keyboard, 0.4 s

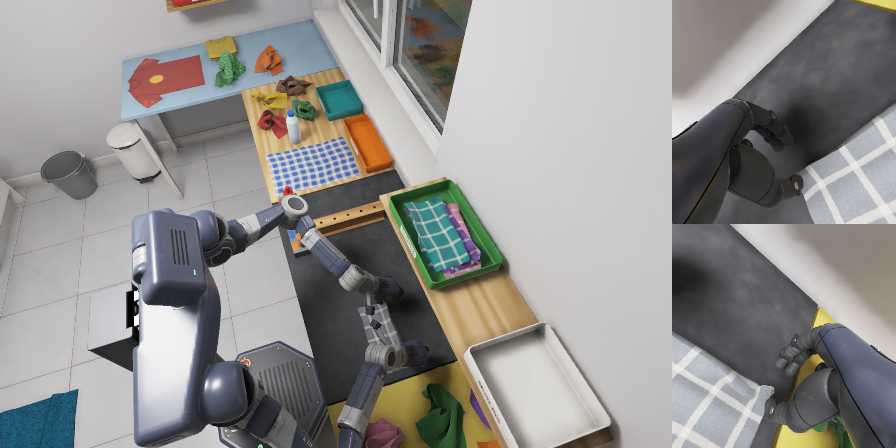R 169 1279 350, 3 100 2, 94 -4 35, 34, tips 15 22 124, 24 71 126, 6 71 125, -10 41 66, -21 39 60. L 112 1282 544, 4 100 0, -98 4 -21, 34, tips 15 -22 124, 24 -71 125, 7 -72 125, -10 -40 66, -21 -40 59. Base. Camera 1338, -5 82 57, 100 6 0

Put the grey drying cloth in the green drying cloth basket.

R> d3 f29 w1 j1 L> d2 f27 j1
